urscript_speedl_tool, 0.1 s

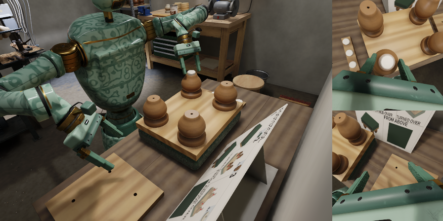R -175 390 374, 61 79 -1, -1 0 -100, 110. L 92 369 819, 17 85 -49, -94 0 -33, 60. Base. Camera 568, -4 58 81, 100 7 0

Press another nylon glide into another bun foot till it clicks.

speedl(in_tool([0.000, 0.000, 0.000, 0.00, 0.00, 0.00]), a=5) # right
rq_move(0) # right
speedl(in_tool([0.020, 0.003, -0.027, 0.00, 0.00, 0.00]), a=5) # left
rq_move(116) # left
set_base([0.000, 0.000, 0.00])
